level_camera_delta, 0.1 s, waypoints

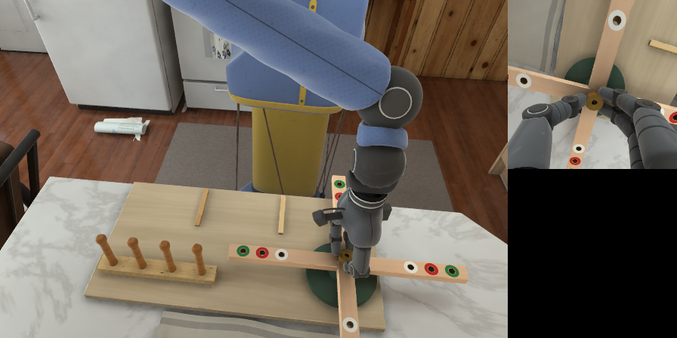R 183 659 393, 0 100 0, -9 0 100, 18, tips 0 -20 176, 15 19 177, -15 22 178. Base. Camera 764, 0 72 69, 100 0 0

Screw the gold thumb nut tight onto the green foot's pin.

R499499501500569500485t500517493i500489496m500486495 B500500500
